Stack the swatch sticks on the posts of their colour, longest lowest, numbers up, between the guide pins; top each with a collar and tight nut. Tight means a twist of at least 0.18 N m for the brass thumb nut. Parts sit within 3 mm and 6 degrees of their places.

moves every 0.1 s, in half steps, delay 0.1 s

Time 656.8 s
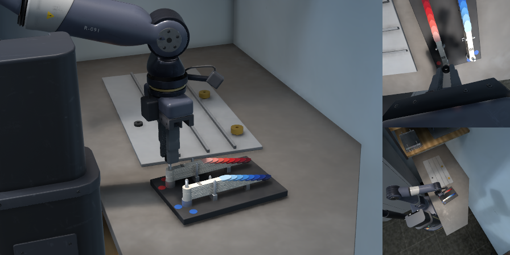C526 R492639503500600500542500409019e414550492

R500506502
R500510502
R500512500
R500498500
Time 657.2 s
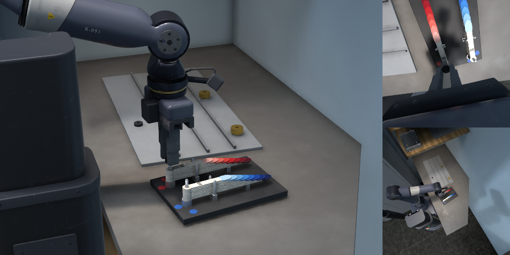C526 R492640503500600500542500409019e415550492

R502492500
hold
hold
hold
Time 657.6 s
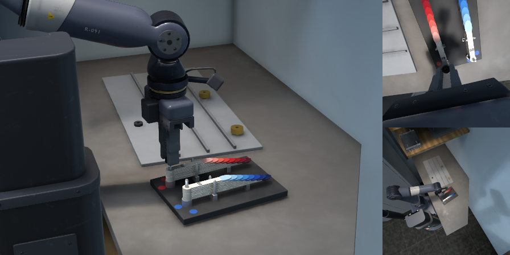C526 R492640503500600500542500409019e415550492

hold
R500498500
R500496500
hold
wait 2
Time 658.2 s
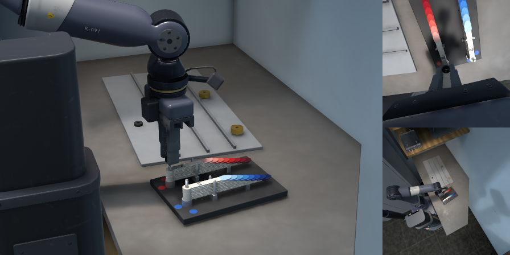C526 R492639503500600500542500409019e414550492

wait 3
R500500502
R500502502
R500504500
R500508500
R500510500
R500500500
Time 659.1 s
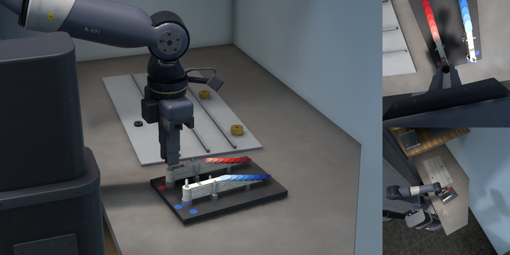C526 R492640503500600500542500409019e415550492

hold
hold
hold
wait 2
R502496502
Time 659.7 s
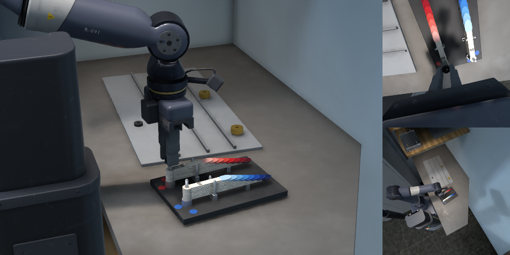C526 R492640503500600500542500409019e414550492

R502494502
hold
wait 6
R498500500
R498502500
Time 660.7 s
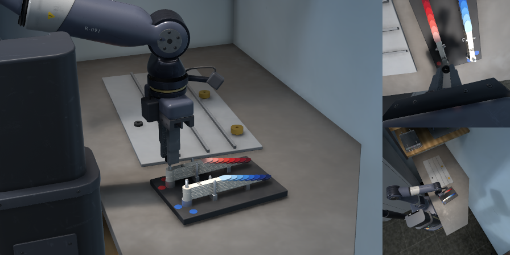C526 R492639503500600500542500409019e414550492

R498506500
R500510500
R500512500
R500512500
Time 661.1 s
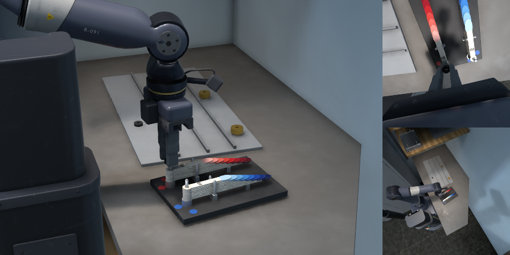C526 R491641503500600500542500409019e415550492

R500510500
R500510500
R500508502
hold
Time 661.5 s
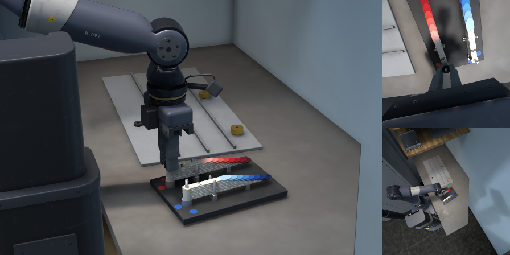C526 R491643503500600500542500409019e416550492

hold
R502500500
hold
R500500500500500500514
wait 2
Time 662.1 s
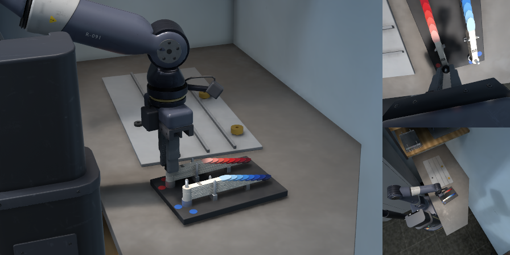C526 R492644503500600500542500409022e416550492

hold
hold
hold
R500488500
R500474502
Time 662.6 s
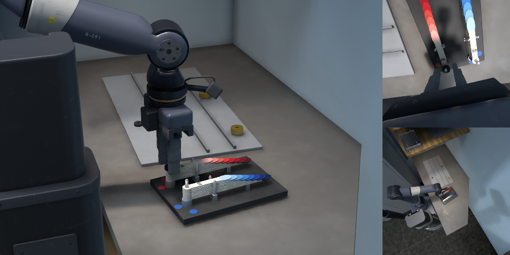C526 R491643503500600500542500409033e416550492

R497466514
R493466531
R486478556
R481492578
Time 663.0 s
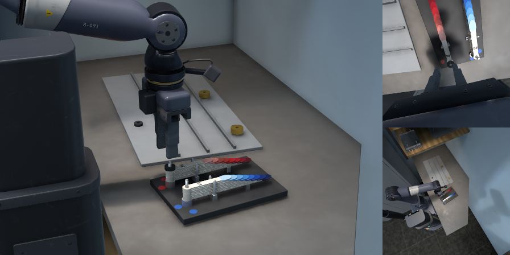C526 R490637507500600500542500409033e413551490

R475502595
R474512601
R473518605
R473522605
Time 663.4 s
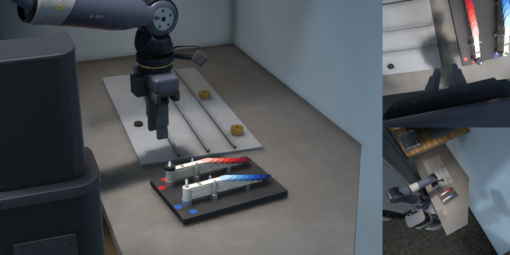C526 R485638528500600499542499409033e417550486

R473520605
R473518605
R473516605
R474514601
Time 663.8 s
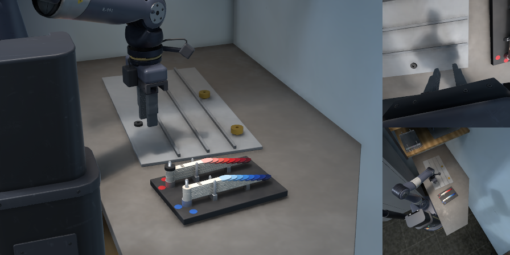C526 R480642550500600499542499409033e428549491

R476512591
R478514579
R484516562
R488518544
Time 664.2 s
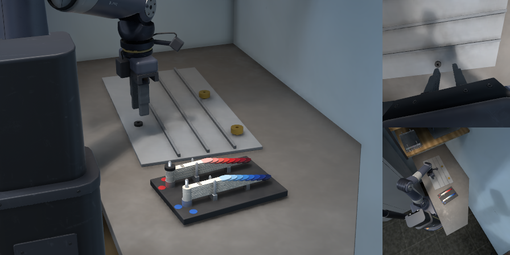C526 R475644569500600499542500409033e436549502

R494516525
R498512510
R500508502
hold
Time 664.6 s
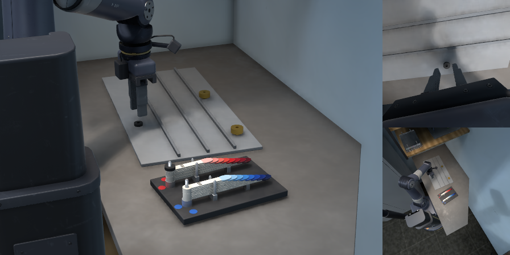C526 R474647573500600500542500409033e438550508

R500502500
R500500500
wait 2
R498510500
R497520497
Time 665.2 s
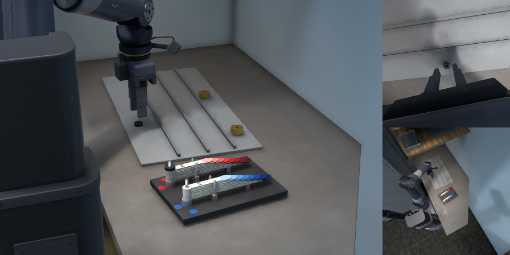C526 R474648574499600500542500409033e438550508

R497526497
R497526497
R498520500
R500512500
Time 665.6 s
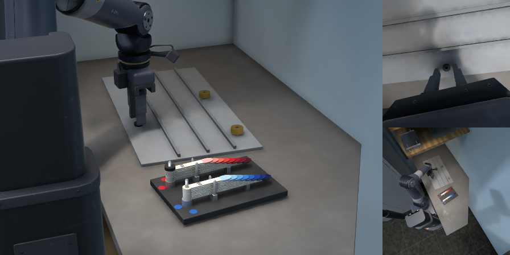C526 R473653573499600500542500409033e439550510

hold
hold
R500500500500500500467
hold
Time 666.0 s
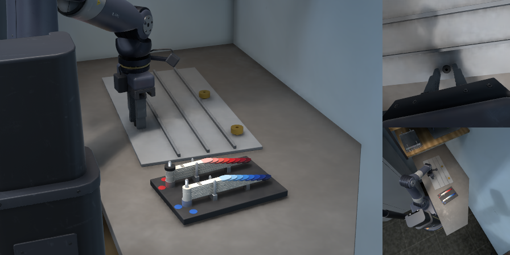C526 R473655573500600500542500409033e440551511

hold
hold
hold
hold
R500488498
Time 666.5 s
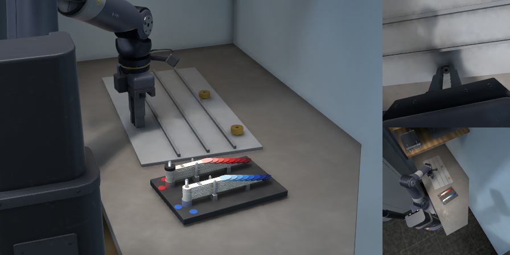C526 R473655573500600500542500409018e440551511

R501476496
R505462487
R510454474
R517458449
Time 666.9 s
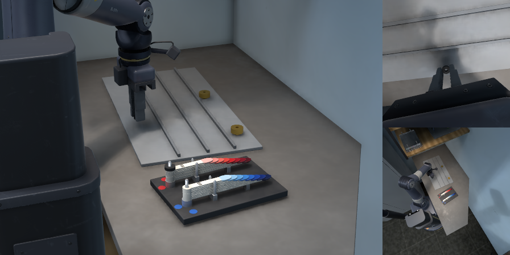C526 R474649571500600500542500409018e438550508

R525468426
R528480412
R529488404
R530490402
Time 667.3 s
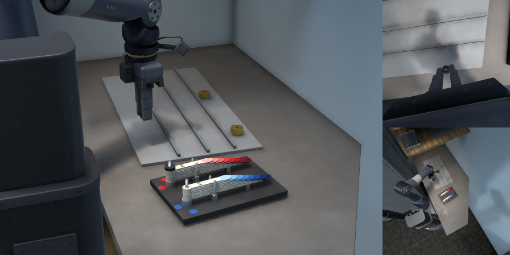C526 R479643555499600501542501409018e432549496

R532490403
R532490403
R532488403
R532486403
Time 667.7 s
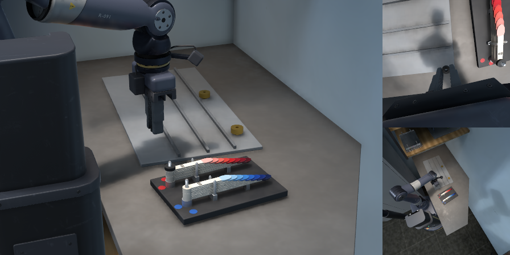C526 R485640534499600501542501409018e423549488

R532484403
R532486403
R532486403
R531490404
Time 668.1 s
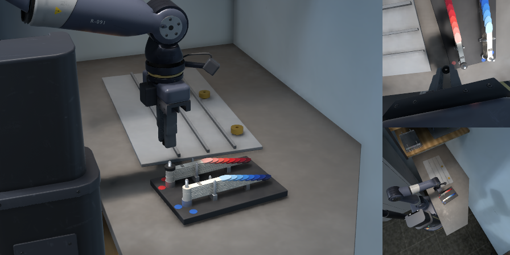C526 R491637513499600501542501409018e416550489

R530494408
R526500420
R523504431
R520508447
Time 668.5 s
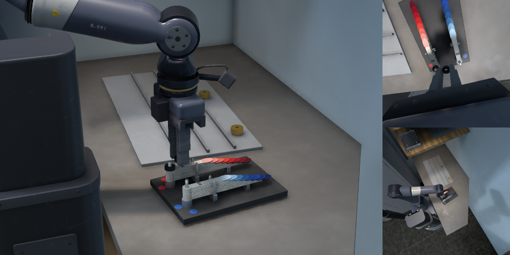C526 R497636494500600501542501409018e417550494

R515512460
R507514477
R502512490
R502508498
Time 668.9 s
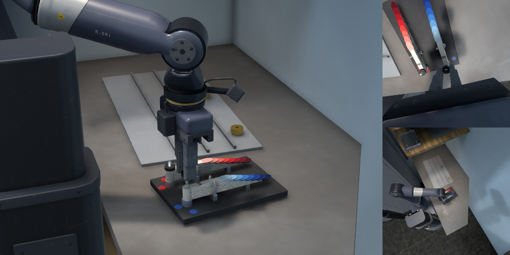C526 R499639487500600500542501409018e421549495

hold
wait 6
R500502502
R500506502
R500510502
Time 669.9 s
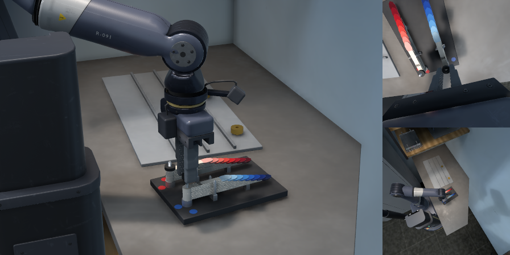C526 R499639487500600500542500409018e422549495

R500512500
R500500500
hold
hold
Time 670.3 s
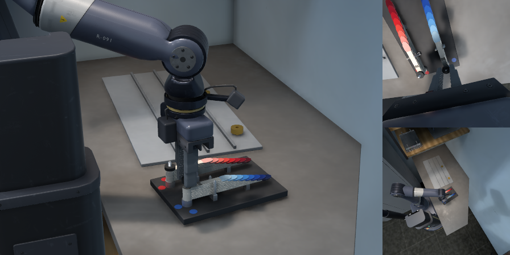C526 R499641487500600500542500409018e422549495

hold
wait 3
R500496500
R500494500
R500494502
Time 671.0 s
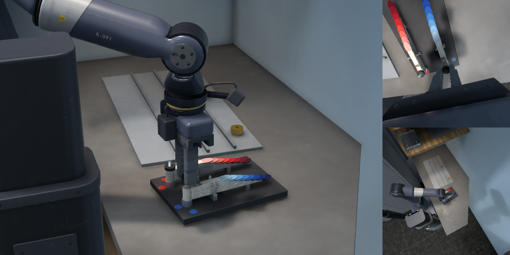C526 R499640487500600500542500409018e422549495

hold
hold
R500500500
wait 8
R500502500
R500506500
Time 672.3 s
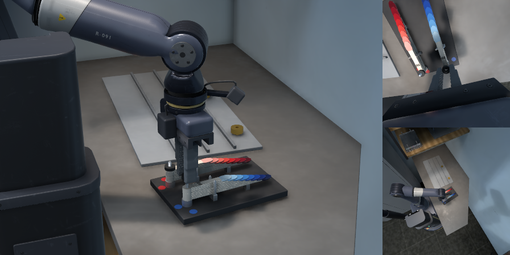C526 R499639487500600500542500409018e422549495

R500510502
R500510502
R500510500
R500510500
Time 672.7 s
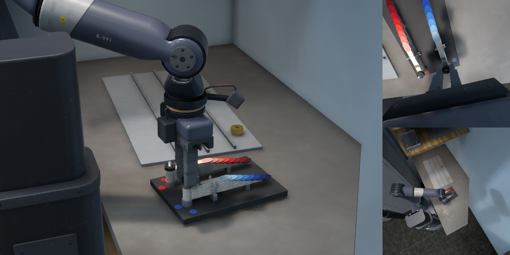C526 R499641487500600500542500409018e422549495

R500512502
R500512502
R500508500
hold
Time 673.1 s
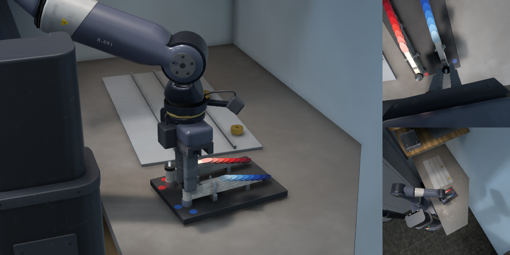C526 R499644487500600500542500409018e424549495

hold
hold
R500502500500500500515
hold
hold
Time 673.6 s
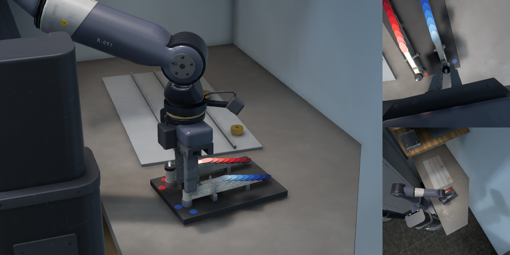C526 R499644487500600500542500409024e424549495

hold
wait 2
R500488502
R502476502
R504466509
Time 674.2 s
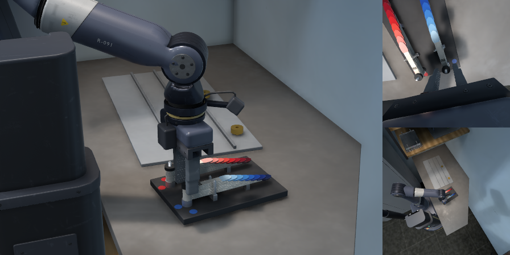C526 R499643487500600500542500409033e423549495

R508464520500500500508
R515472544
R524486567
R531498583
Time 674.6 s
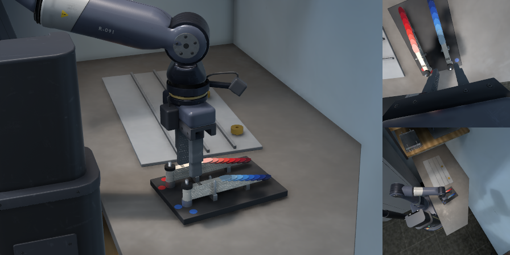C526 R501636491500600500542500409041e422549494

R533506591
R534512596
R536518598
R536520596
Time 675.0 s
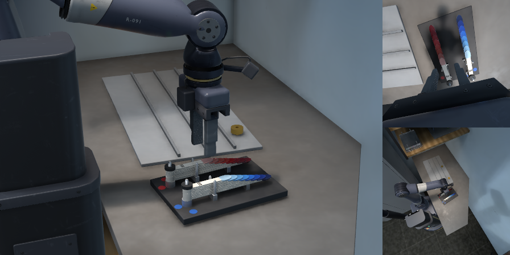C526 R508637510500600500542500409041e431549494

R534518596
R534516598
R534514596
R535512594
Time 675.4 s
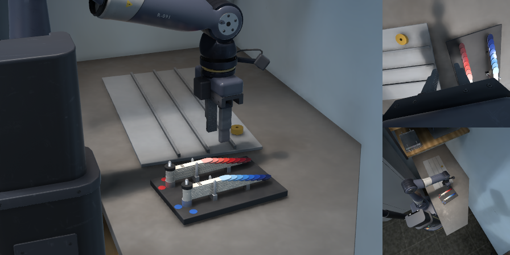C526 R516641531500600500542500409041e445550500

R534510589
R529510582
R524510569
R520508556
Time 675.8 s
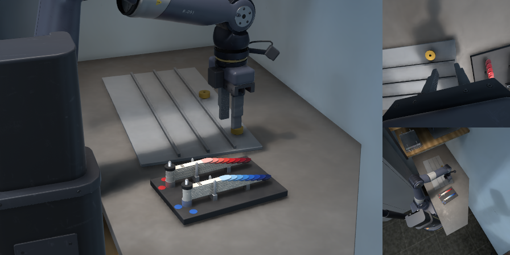C526 R523643550499600500542500409041e456554510

R515508542
R509506524
R506506511
R503502507
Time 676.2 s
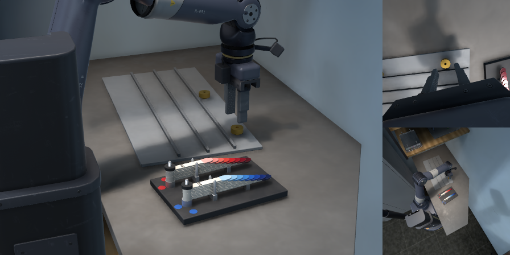C526 R527645560499600500542500409041e462557516

hold
hold
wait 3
R498500498
hold
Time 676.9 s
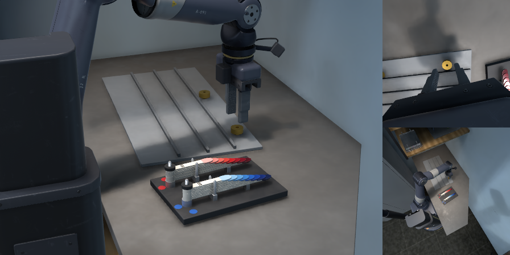C526 R527646560500600500542500409041e462557516

hold
hold
R498508498
R499516496
R499524496
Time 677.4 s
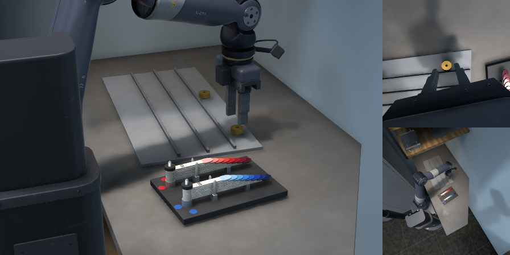C526 R527647560500600500542500409041e462557516

R498528498
R498526500
R498520500
R500514500
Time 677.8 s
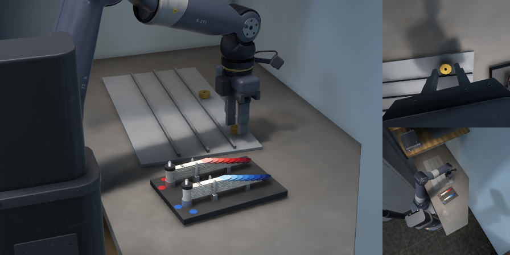C526 R527652560500600500542500409041e464558517

R500508500
hold
R498500500
R498500500500500500460
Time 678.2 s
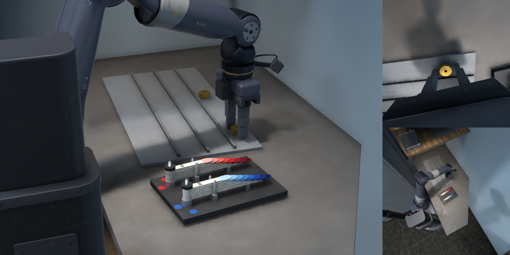C526 R527654560500600500542500409041e464558517

hold
hold
hold
hold
